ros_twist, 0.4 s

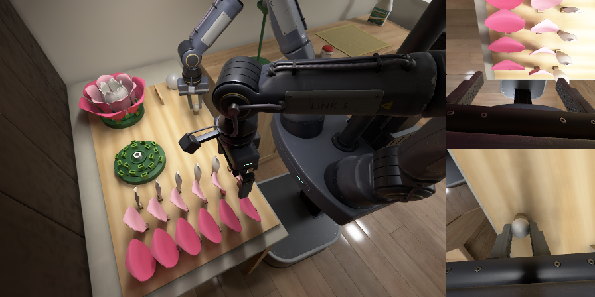R 410 -375 56, 0 0 -100, 98 -21 0, 26. L 441 68 257, 0 0 -100, 0 -100 0, 110. Base. Camera 558 297 684, -22 -55 -80, -93 36 2

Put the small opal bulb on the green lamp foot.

right_twist: {linear: {x: 0.008, y: 0.007, z: 0.053}, angular: {x: 0.00, y: 0.00, z: 0.00}}
right_gripper: {position: 0.021}
left_twist: {linear: {x: 0.000, y: 0.000, z: 0.000}, angular: {x: 0.00, y: 0.00, z: 0.00}}
left_gripper: {position: 0.110}
cmd_vel: {linear: {x: 0.000, y: 0.000}, angular: {z: 0.000}}
